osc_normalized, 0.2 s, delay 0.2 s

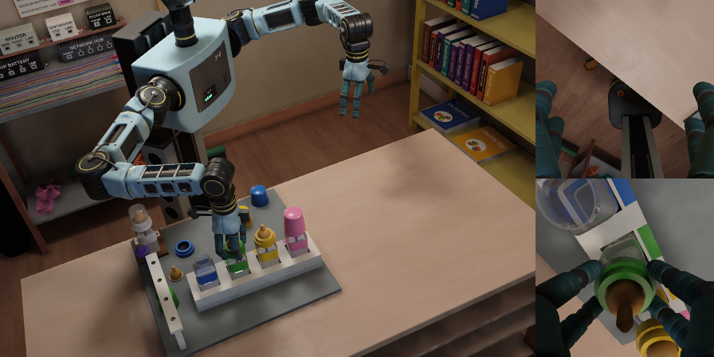R 419 -447 143, 0 -1 -100, -33 94 -1, 36, tips 19 -26 131, 19 26 131, -19 27 131, -19 -26 131. L 539 91 254, 0 0 -100, 0 -100 0, 112, tips 19 66 131, 19 -66 131, -19 -66 131, -19 66 131. Base. Camera 1000 -1157 1107, -41 64 -64, 88 45 -11

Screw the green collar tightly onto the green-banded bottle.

[0.000, 0.000, -0.002, -0.002, 0.002, -0.521, 0.62, 0.000, 0.000, 0.000, 0.000, 0.000, 0.000, 0.000, 0.000, 0.000, 0.000, 0.000, 0.000, 0.000, 0.000, 0.000, 0.000, 0.000, 0.000, -1.00, 0.000, 0.000, 0.000, 0.000, 0.000, 0.000, 0.000, 0.000, 0.000, 0.000, 0.000, 0.000, 0.000, 0.000, 0.000]
